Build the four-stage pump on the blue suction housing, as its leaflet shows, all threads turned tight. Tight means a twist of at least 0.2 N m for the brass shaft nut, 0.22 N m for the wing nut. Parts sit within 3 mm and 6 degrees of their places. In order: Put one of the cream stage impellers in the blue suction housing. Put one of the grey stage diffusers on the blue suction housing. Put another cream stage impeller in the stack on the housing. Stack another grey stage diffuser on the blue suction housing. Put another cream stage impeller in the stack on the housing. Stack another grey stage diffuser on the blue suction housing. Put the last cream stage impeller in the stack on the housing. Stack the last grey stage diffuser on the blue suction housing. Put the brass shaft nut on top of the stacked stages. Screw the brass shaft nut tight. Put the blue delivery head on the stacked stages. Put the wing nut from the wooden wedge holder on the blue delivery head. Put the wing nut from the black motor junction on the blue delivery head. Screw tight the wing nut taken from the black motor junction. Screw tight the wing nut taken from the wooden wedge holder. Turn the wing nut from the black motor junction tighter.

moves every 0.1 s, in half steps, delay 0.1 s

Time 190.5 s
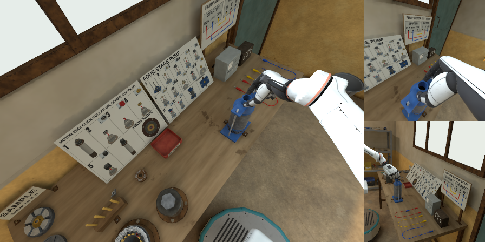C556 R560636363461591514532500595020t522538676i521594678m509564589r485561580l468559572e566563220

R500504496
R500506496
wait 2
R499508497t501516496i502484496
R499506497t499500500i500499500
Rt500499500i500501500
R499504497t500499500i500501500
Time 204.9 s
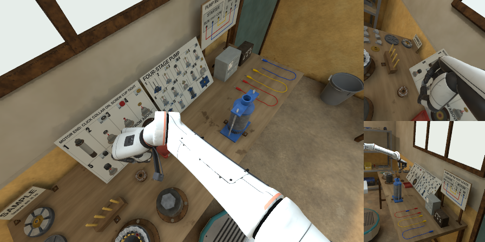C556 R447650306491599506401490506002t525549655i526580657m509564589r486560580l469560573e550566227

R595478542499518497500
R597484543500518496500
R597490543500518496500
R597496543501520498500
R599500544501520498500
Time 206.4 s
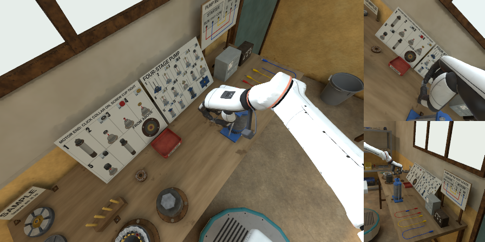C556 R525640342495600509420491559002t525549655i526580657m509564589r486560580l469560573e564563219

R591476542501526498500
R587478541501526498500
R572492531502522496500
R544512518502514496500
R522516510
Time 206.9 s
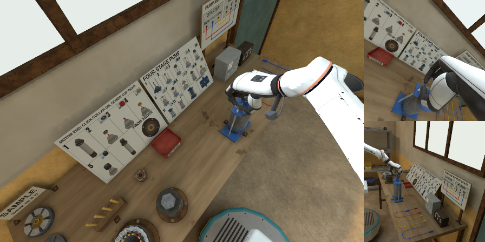C556 R548635353497600509436491577002t525549655i526580657m509564589r486560580l469560573e566563222

hold
hold
hold
hold
hold
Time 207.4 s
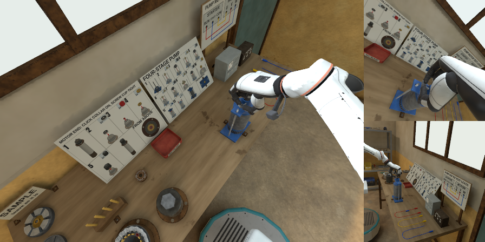C556 R551637354499600510438492578002t525549655i526580657m509564589r486560580l469560573e566563223

R499500497
R497500496
hold
R498500499
hold
hold
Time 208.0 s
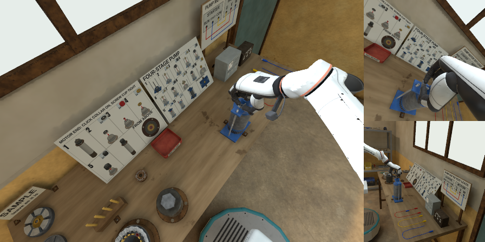C556 R551637354499600510438492578002t525549655i526580657m509564589r486560580l469560573e566563223

R499498497
R498496495496500503500
R494496493496500505500
R492496494496500505500
R490496493
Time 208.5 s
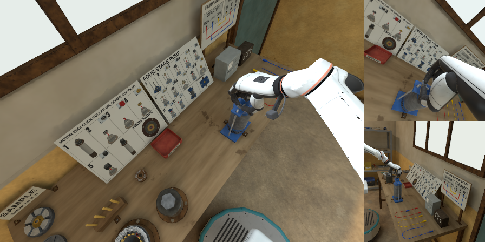C556 R550637353497600508438492578002t525549655i526580657m509564589r486560580l469560573e566563223

R491498491499500502500
R491500491
R494504495
R497508496
R501510498
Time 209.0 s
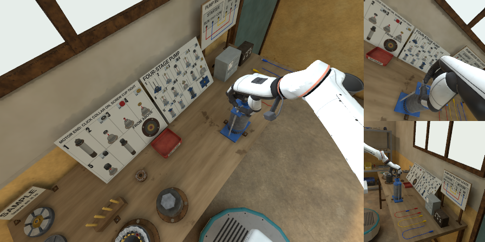C556 R548638352496600507438492578002t525549655i526580657m509564589r486560580l469560573e566563222

R501510498
R501510498
R501498498
hold
hold
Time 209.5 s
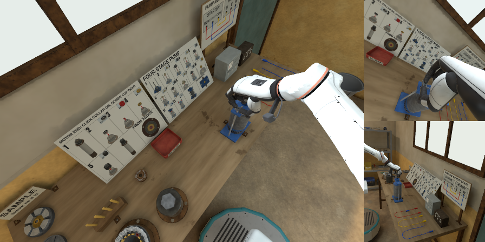C556 R548639352496600507438492578002t525549654i526580657m509564589r486560580l469560573e566563222

R500500500
hold
hold
R501490498
R501482498
hold
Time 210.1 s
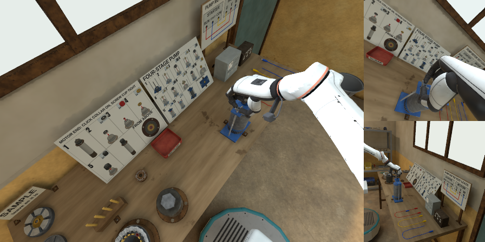C556 R548638352496600507438492578002t525549654i526580657m509564589r486560580l469560573e566563222

hold
R498498499
hold
hold
hold
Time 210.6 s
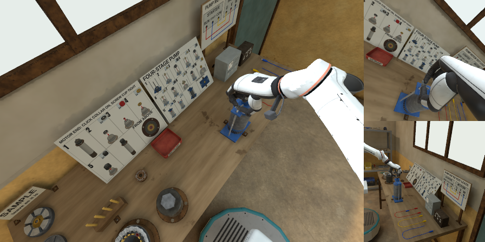C556 R548636352496600507438492578002t525549654i526580657m509564589r486560580l469560573e566563222

hold
R502500501
R502502501
R501504498
R499508497
R501510498
R500512500
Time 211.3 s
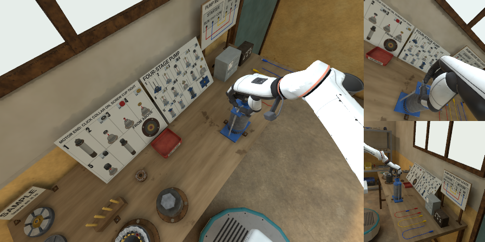C556 R548638352496600507438492578002t525549654i526580657m509564589r486560580l469560573e566563222

R500510500
R499510497
R499510497
R501510498
R501508498
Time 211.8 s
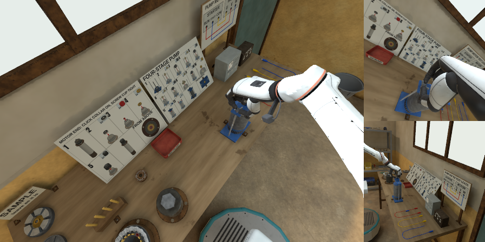C556 R548641352496600507438492578002t525549654i526580657m509564589r486560580l469560573e566563223

R501498498
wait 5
R501496498i500495498
Rt500502499i500498499
R501494498t500499500i501500500
Ri500501500
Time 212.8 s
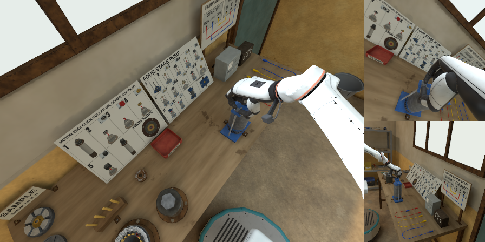C556 R548641352496600507438492578002t524549654i526581657m509564589r486560580l469560573e566563223

R501494498t500498500i500502500
R499490497t500497500
R499474497t500496500i500504499
R496458498500502500500t500492500i499510499m500498507r500500504l501497504
R492446498500510500500t500495500m500499508r500498505l500498504
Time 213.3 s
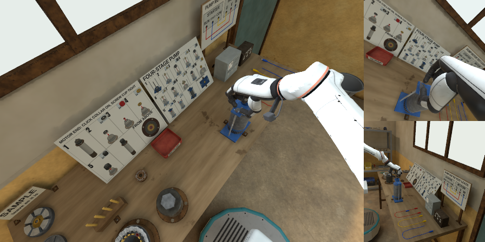C556 R548637352496600507439492579008t524545654i526585657m509564589r486560580l469560573e566563222

R482442496500518500500m500499508r500497510l501497507
R475438497500524500500i499501500m499500509r500499506l500499504
R473442496498526499500m499500508r500500505
R475450497500524500500m500500506r500500503l501500502
R481466498500516500500m500500503r500500503l501500502
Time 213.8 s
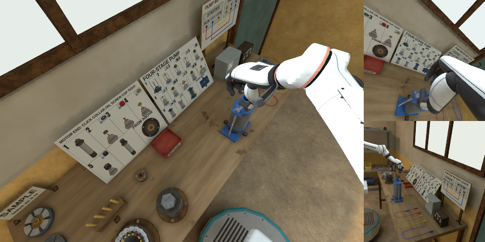C556 R543622352497600506455493589015t524541654i524593656m509562603r486558590l469556580e565563217

R490482498500508500500r500500503l501500502
Rr500500502l500500503
Rr500499502
hold
Rl501499501
B500497500
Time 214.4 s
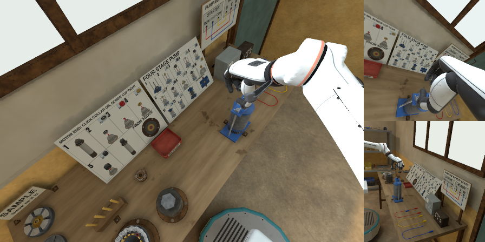C556 R541619351498600507460493591015t524541654i524593656m509562605r486557594l469556584e564563216

B500492500
B500486500
B500480500
B500475500
B500470500
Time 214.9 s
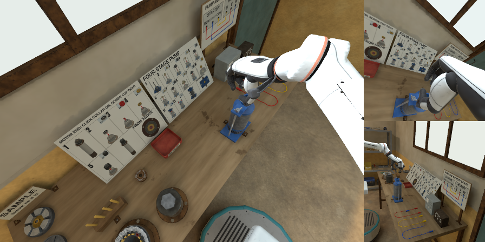C556 R544619355498600507460493591015t524541654i524593656m509562605r486557594l470555584e568563220

B500465500
R502498501 B500459500
B500454500
B500450500
B500446500
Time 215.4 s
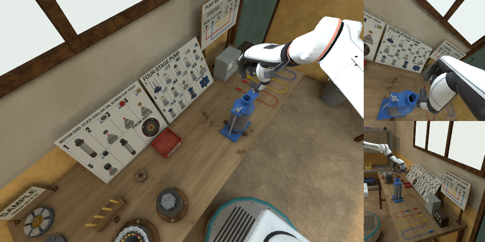C556 R558619371498600507460493591015t524541654i524593656m509562605r486557594l470555585e581563235

B500442500
B500438501
B500436501
B500433500
B500431500
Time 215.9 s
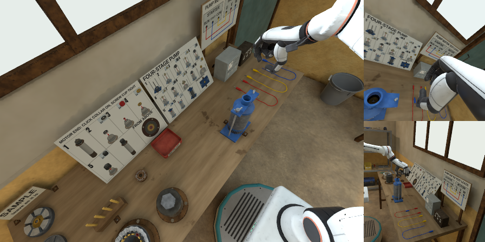C556 R579619395498600507460493591015t524541654i524593656m509562605r486557594l470555584e603563259

B500429500
B500427500
B500427500
B500425500
B500426500
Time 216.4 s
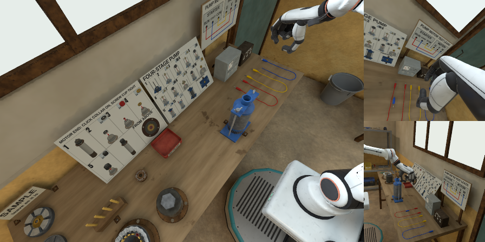C556 R604619423498600507460493591015t524541654i524593656m509562605r486557594l470555584e628563288

B500426501
B500426501
B500427500
B500429500
B500431500
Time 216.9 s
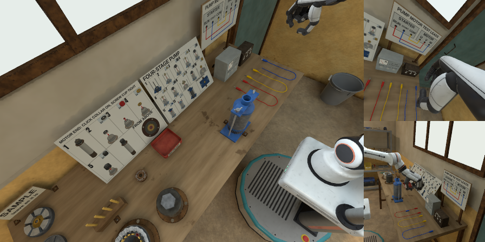C556 R631619453498600507460493591015t524541654i524593656m509562605r486557594l470555584e655563318

B500435500
B500438500
B500442500
B500444500
B500449500
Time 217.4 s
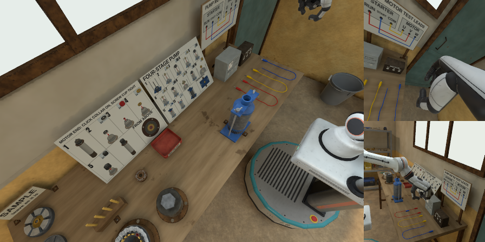C556 R654619480497600507460493591015t524541654i524593656m509562605r486557594l470555584e678563344

B500453500
B500458500
B500462501
B500467501
B500472500
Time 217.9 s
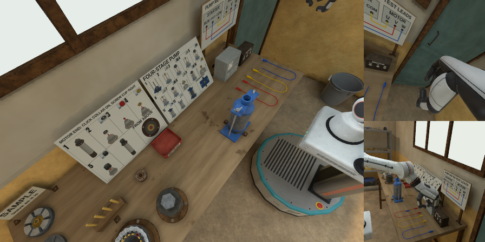C556 R670619499497600506460493591015t524541654i524593656m509562605r486557594l470555585e694563363

B500478500
B500484500
B500490500
B500495500
hold
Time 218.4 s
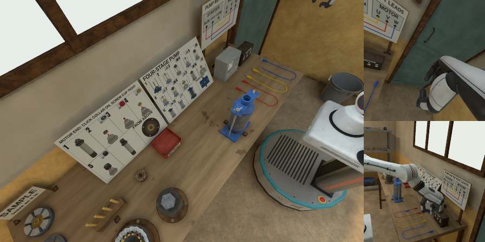C556 R678619507497600506460493591015t524541654i524593656m509562605r486557594l470555584e702563371

hold
R477508498500504500500t500501500i500499500
R451518497500510500500t500502499i500498499r500500499
R423528495500514500500t500501500i500499500
R409530492500518500500t500501499i500498499
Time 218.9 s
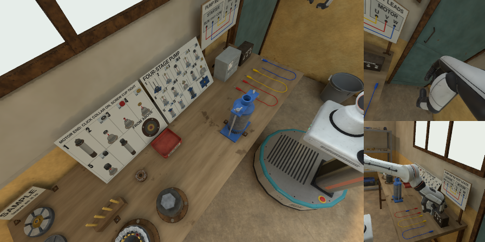C556 R673621507498600506463493593014t524542654i524592656m509562605r486557594l470555584e701563371

R401528493500520500500t500503499i500496499m500500496r500501496l500501497
R395524493502520501500t500500501i500499500m500500501r500501500l500501500
R393518492501520503500t500499501r500500501l500500501
R395512493501520503500
R397506493499520502500
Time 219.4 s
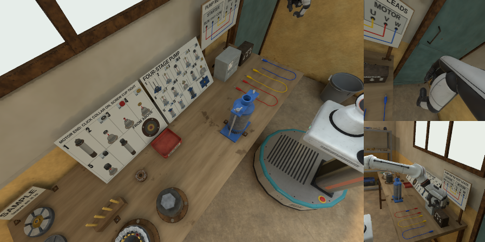C556 R646628505499600506481494598012t524543654i525591656m509561605r486557593l469556584e698563374

R395506493499522502500
R397510493499522502500
R395516493499522502500
R399524494500524500500
R399532494500526500500
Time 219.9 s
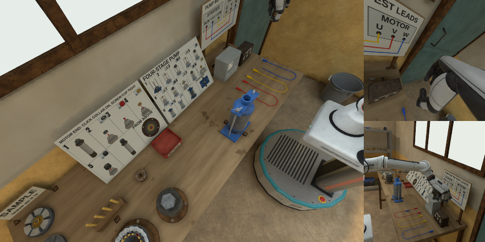C556 R618631504500600505502495600013t524542655i524591656m509561605r486557594l469555585e686566385

R406540493499526502500
R412542494499524502500
R429536495499520502500
R449526496500514500500
R477512498
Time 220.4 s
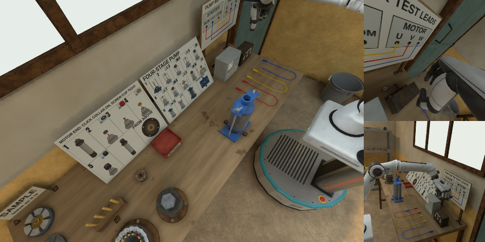C556 R593641503502600505525495597013t524542655i524591656m509561606r486557594l469555585e666576396

R492504498
R503498499499500502500
hold
hold
hold
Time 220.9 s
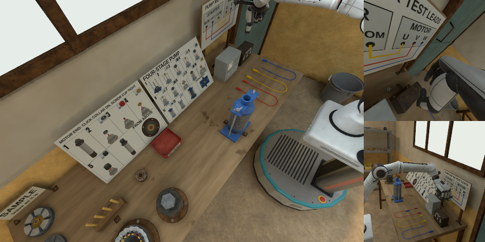C556 R590643502502600505528495596013t524542655i524591656m509561606r486557594l469555585e663579398

hold
R504498500
R505496503
hold
hold
hold
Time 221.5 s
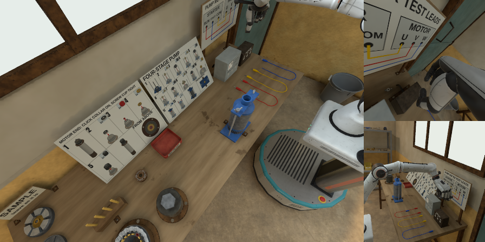C556 R590643503502600505528495596013t524542655i524591656m509561606r486557594l469555585e663579398

R493514501501492503500t500501500
R483532503500484504500t500503499i500497499m500500498r500500498l501500498
R478546505499480506500t500501500i500499500m500501500r499500500l501500500
R475548506501476507500t500503499i500497499m500500499r500500499l501500499
R472548507500476509500t501504499i501496499m500500496r500500496l500501497
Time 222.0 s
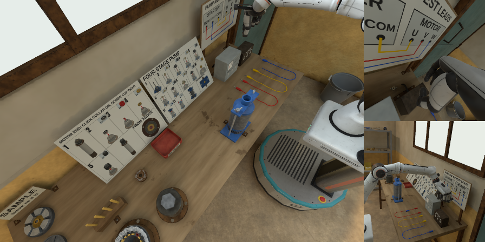C556 R586651504498600504517496599011t524544654i525590656m509562604r486557593l470555584e664579398

R472546507499478513500t501505498i501495498l501501496
R476546509498478514500t500499501i500500501m500500502r500500502l500500502
R477544511497480516500i499503501m500500503r500500503l500500503
R475540510496482518500t499496502m500500503r500500503
R476538509498484519500m500501502r500500501l500500501
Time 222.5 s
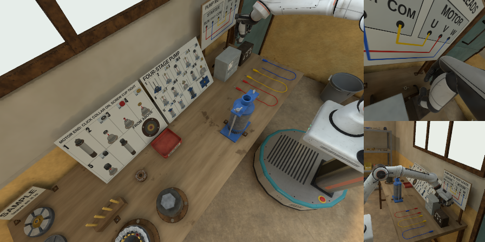C556 R578663506488599500496499600009t525545654i525589656m509561604r486557593l469556584e665579401

R479532508498490519500
R479530508498492519500
R479526508498494519500
R481524507499494517500l501500500
R489512504499496511500
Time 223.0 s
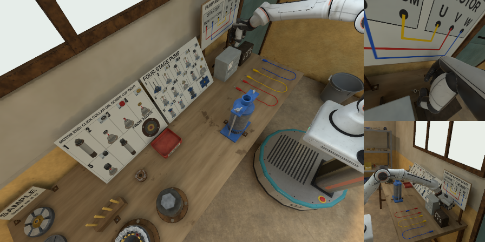C556 R571672508473596496487501599011t524543655i525590656m509562605r486557593l469556585e665582405

hold
Ri500499500
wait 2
R501498498
R500498496
R500500496
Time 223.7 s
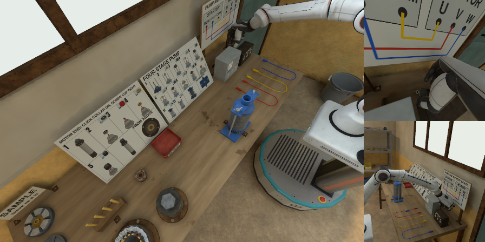C556 R570673508470595495486501599011t524543655i525590656m509562605r486557594l470556585e665582406

hold
hold
hold
R499500497500498500500
R497502496502494501500
R495506496503492499500
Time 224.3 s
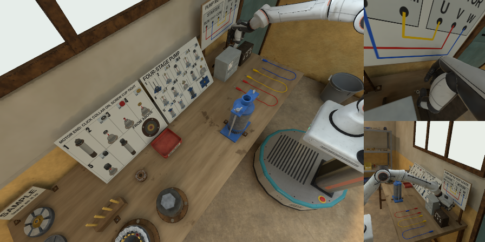C556 R569674508470595495485501599011t524543655i525590656m509562605r486557594l470556585e665582405

R497506496503492499500
R495508496503490499500
R498508495503490499500
R497508496503490499500
R497508496502492501500
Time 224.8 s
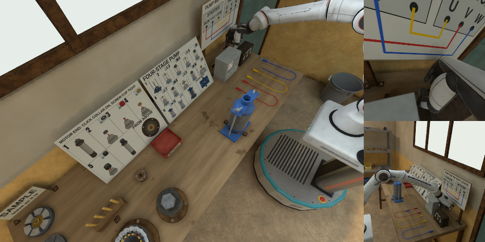C556 R568676507472596495477498597011t524543655i525590656m509562605r486557594l470556585e664583406

R497510496502492501500
R495508496503490499500
R498508495503490499500
R498508495503490499500
R500508496501490498500
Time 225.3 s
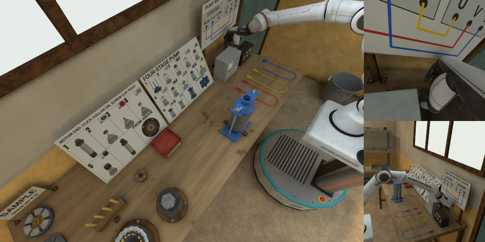C556 R567679506473596494468497595011t524543655i525590656m509562605r486557594l470556585e664583407

R500506496502492496500
R500506496502492496500
R499508493500490496500
R501510494500490496500
R500508496502490496500
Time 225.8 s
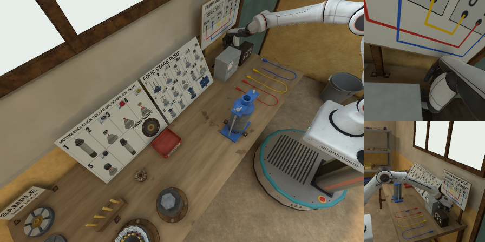C556 R566682505477597493460497592011t524543655i525590656m509562605r486557594l470556585e663584408

R500508496499492497500
R501508498495496496500
R501508498494498495500
R501508498494498493500
R502510496494500493500
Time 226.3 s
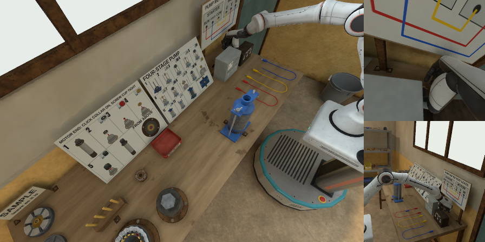C556 R566685504482598490454501589011t524543655i525590656m509562605r486557594l470556585e662586410

R502508496494500493500
R503506499494500493500
R501510503493504492500
R500510504492508494500
R500508504494508495500
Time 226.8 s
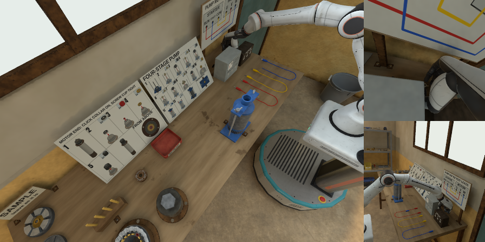C556 R567688504488598484456509589011t524543655i525590656m509562605r486557594l470556585e659590413

R500508504494508495500
R500508504494508495500
R500510504494508493500
R501504503495506496500
hold
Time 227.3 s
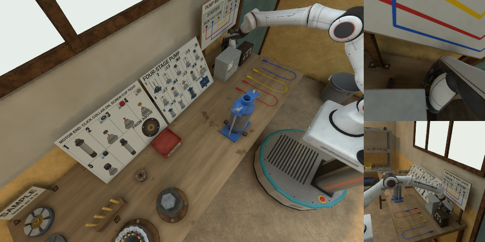C556 R567690505492597478464518591011t524543655i525590656m509562605r486557594l470556585e656595415

hold
hold
hold
Rt500501499
hold
R502498501
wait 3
R501500503501500498500
R501504507502502496500
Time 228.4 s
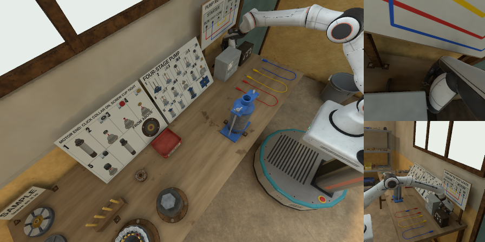C556 R567691505493597477465519592010t524544654i525590656m509562605r486557594l470556585e655596416

R501506507503502495500
R503506508503502495500
R503504508503502495500t499500500
R503506508503502495500t499500501
R501506507503504495500
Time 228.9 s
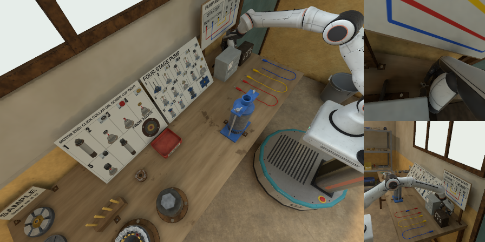C556 R567692507497598480468518593011t525544654i525590656m509562605r486557594l470556585e653599417

R503506508503504495500
R501506507504502495500
R501506507504502495500
R502506505504502495500
R503506504504498495500
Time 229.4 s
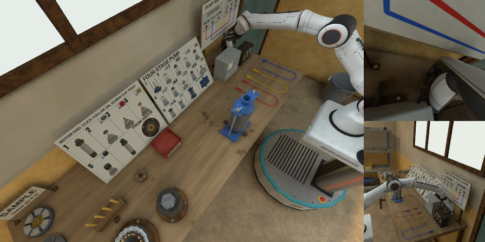C556 R567694510502598482472518594011t524544655i525590656m509562605r486557594l470556585e650603418

R500508500507496494500
R501510498507494494500
R501508498507494494500
R503508499507494494500
hold
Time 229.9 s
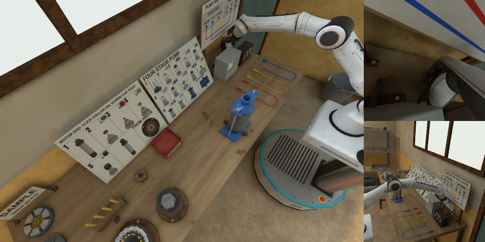C556 R568697511508599488470514594011t524544655i525590656m509562605r486557594l470556585e649604417

R501500498
hold
hold
hold
R503504499
R503508499
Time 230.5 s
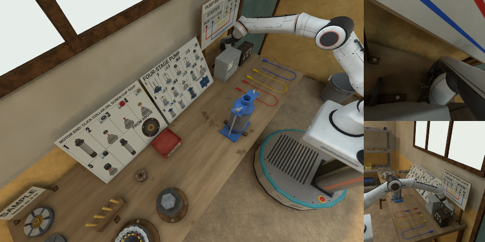C556 R568698511510599490469513594011t524544655i525590656m509562605r486557594l470556585e649604417

R503510499501502498500
R501510498
R501510498503500499500t500501499
R503498499500500500500t500505500i500496501
hold
